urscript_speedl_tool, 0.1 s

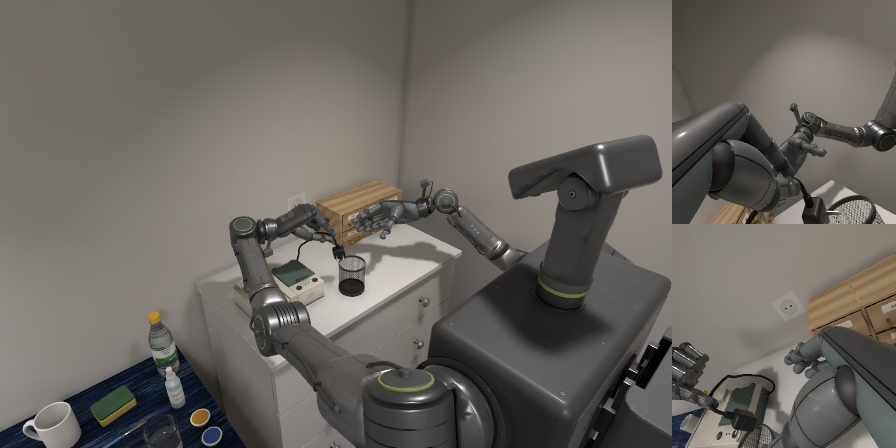R 100 626 1091, -74 38 -55, -56 11 82, 114, tips 18 -13 147, 25 124 148, 5 121 150, -16 123 146, -34 119 124. L -20 601 1011, 75 61 25, -55 79 -27, 0, tips 19 -44 149, 20 -63 150, 7 -53 74, -12 -51 67, -26 -50 60. Camera 791, 0 49 87, 100 1 0

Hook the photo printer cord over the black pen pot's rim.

speedl(in_tool([0.000, 0.000, 0.000, 0.00, 0.00, 0.00]), a=5) # right
rq_move(0) # right
set_thumb([0.000, 0.010, 0.001]) # right
set_index([0.000, 0.000, 0.000]) # right
set_middle([0.000, 0.000, 0.000]) # right
set_ring([0.000, 0.000, 0.000]) # right
set_little([0.000, 0.000, 0.000]) # right
speedl(in_tool([0.000, 0.000, 0.000, 0.00, 0.00, 0.00]), a=5) # left
rq_move(255) # left
set_thumb([0.000, 0.000, 0.000]) # left
set_index([0.000, 0.000, 0.000]) # left
set_middle([0.000, 0.000, 0.000]) # left
set_ring([0.000, 0.000, 0.000]) # left
set_little([0.000, 0.000, 0.000]) # left
